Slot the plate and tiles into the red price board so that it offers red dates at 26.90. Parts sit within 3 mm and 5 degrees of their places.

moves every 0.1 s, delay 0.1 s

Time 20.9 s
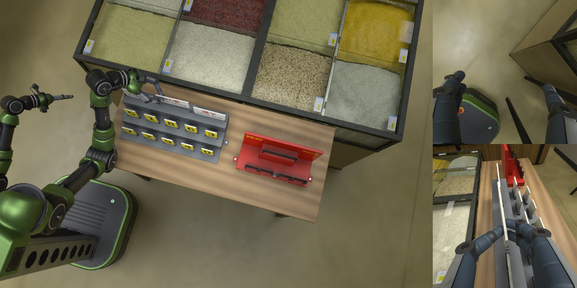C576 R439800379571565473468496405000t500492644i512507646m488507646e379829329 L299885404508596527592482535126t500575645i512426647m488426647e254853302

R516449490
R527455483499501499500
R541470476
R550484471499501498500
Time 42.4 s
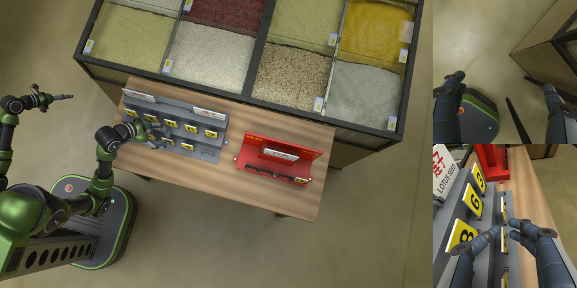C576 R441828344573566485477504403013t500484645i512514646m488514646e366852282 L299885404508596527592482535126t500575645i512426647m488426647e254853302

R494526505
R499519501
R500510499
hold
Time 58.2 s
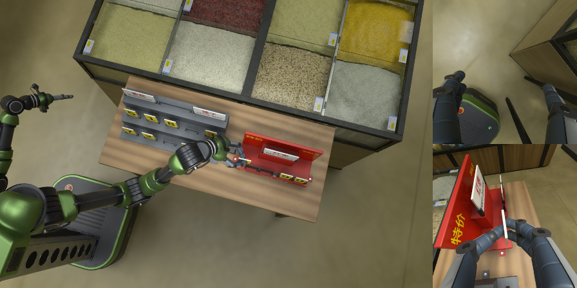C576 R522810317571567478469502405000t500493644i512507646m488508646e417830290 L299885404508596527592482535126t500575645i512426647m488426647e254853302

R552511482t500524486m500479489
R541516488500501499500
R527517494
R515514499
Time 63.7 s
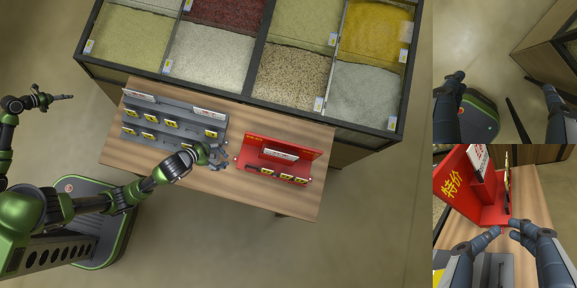C576 R495823323575565493483509402012t500485645i512514647m488514646e389847284 L299885404508596527592482535126t500575645i512426647m488426647e254853302

R434500515499502501500
R434500515498501501500
R434500514498501501500
R434501514
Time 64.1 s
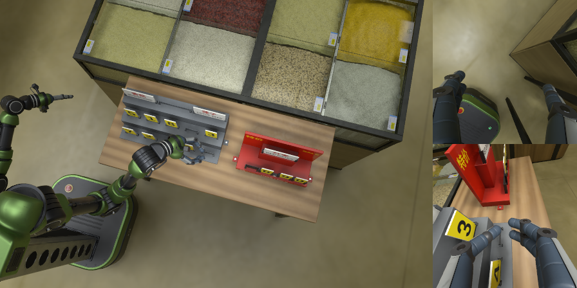C576 R471823329575566490481507402012t500485645i512514647m488514646e376850282 L299885404508596527592482535126t500575645i512426647m488426647e254853302

R434500514499502501500
R434501515499502501500
R434501516499502501500
R436502520
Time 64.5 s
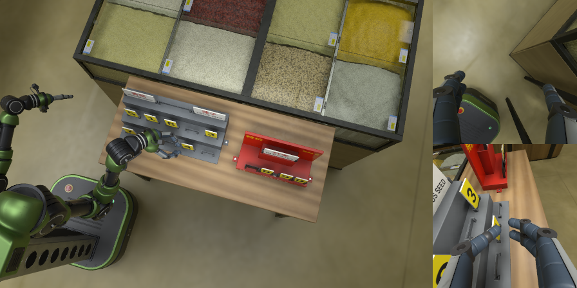C576 R451824334574566488479506402012t500485645i512514647m488514646e368852279 L299885404508596527592482535126t500575645i512426647m488426647e254853302

R439503525499501501500
R445504529499501501500
R452506531
R463511528499501500500
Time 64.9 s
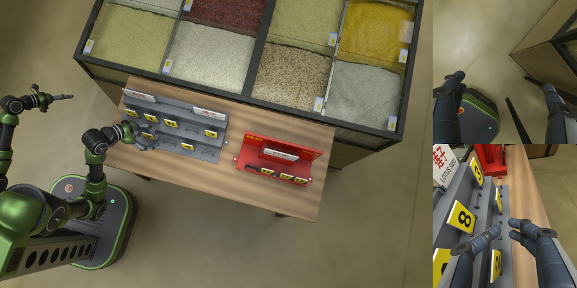C576 R427825344574566486477505403012t500485645i512514647m488514646e363852280 L299885404508596527592482535126t500575645i512426647m488426647e254853302

R475518522
R486523513
R494524505
R499519501
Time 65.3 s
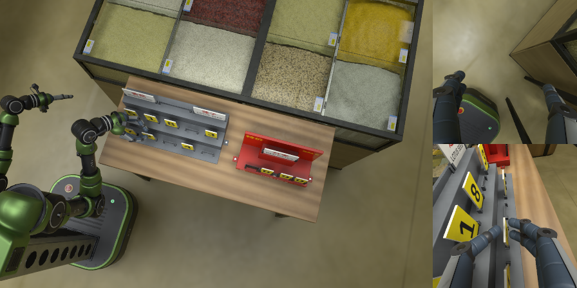C576 R419832351574566485477504403012t500485645i512514647m488514646e361852278 L299885404508596527592482535126t500575645i512426647m488426647e254853302

hold
hold
hold
hold
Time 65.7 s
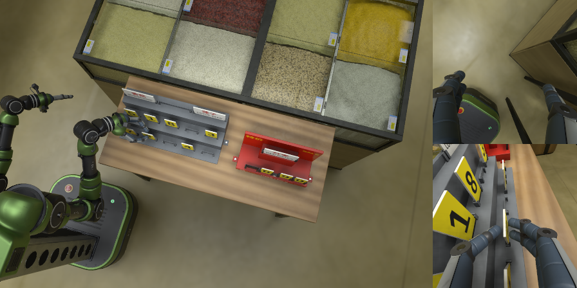C576 R419835351573566485477504403012t500485645i512514647m488514646e361852276 L299885404508596527592482535126t500575645i512426647m488426647e254853302

hold
hold
R501500498
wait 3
Rt500503500i500496500m500497500
Rt500504500i500495500m500496500
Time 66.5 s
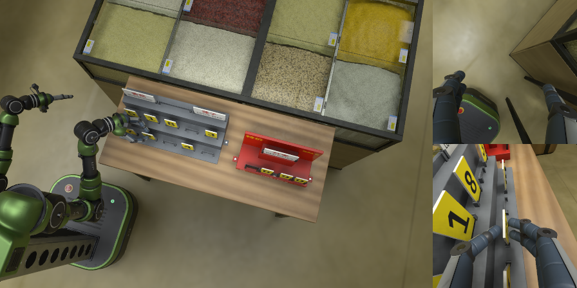C576 R419836351573566485477504403012t500485645i512514647m488514646e361852276 L299885404508596527592482535126t500575645i512426647m488426647e254853302

Ri500495500
Rt500504500i500495500m500496500
Rt500504500i500495500m500496500
Rt500504500i500495500m500496500
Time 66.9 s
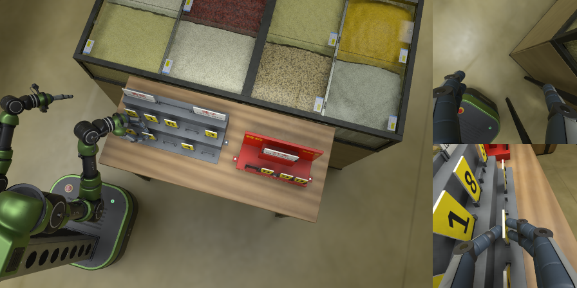C576 R419836351573566485477504403003t500489645i512509647m488510646e361852276 L299885404508596527592482535126t500575645i512426647m488426647e254853302

Rt500499500i500500499m500498500
Rt500510495i500491496m500493497
Rt500521488i500484491m500485492
Rt500528483i500478488m500479489
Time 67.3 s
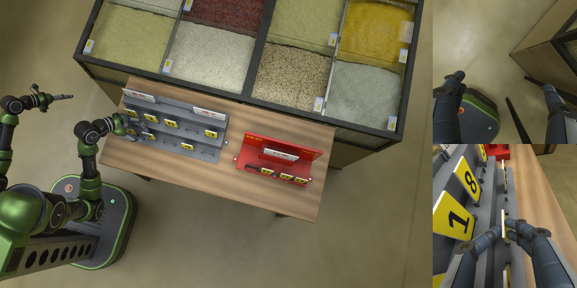C576 R419836351573566485477504403001t500490645i512508647m488508647e361852276 L299885404508596527592482535126t500575645i512426647m488426647e254853302

R500498499t500526484m500480489
R500491499
R500482499
R501470499
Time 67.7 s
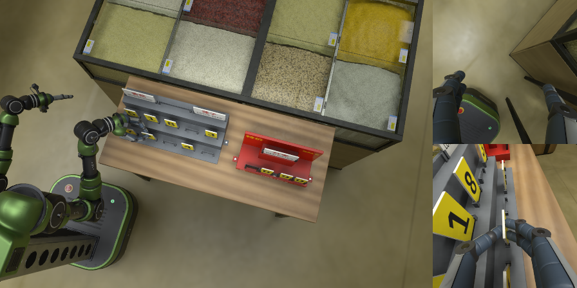C576 R419835351573566485477504403000t500492644i512507646m488507646e361852276 L299885404508596527592482535126t500575645i512426647m488426647e254853302

R504463498
R514465492
R525472486500501500500
R538481479
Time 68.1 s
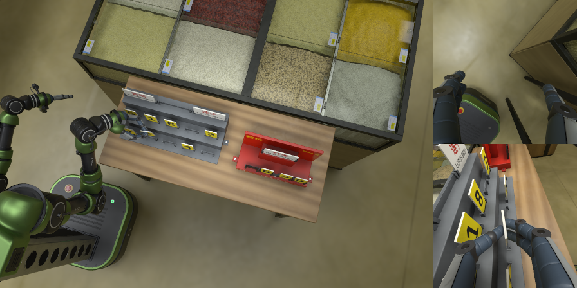C576 R421824350573566485477504403000t500492644i512507646m488507646e363851285 L299885404508596527592482535126t500575645i512426647m488426647e254853302

R547487474499502500500
R554490471499502500500
R557490470500502500500
R559491471500502500500
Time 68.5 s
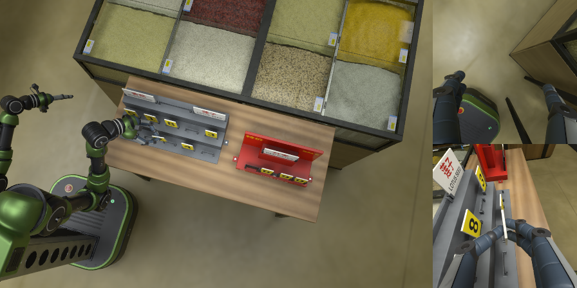C576 R439818341573567483475503403000t500492644i512507646m488507646e370850288 L299885404508596527592482535126t500575645i512426647m488426647e254853302

R560492472500502500500
R560493474500502500500
R561494476500502500500t500524486i500478488m500480489
R562495478499502499500
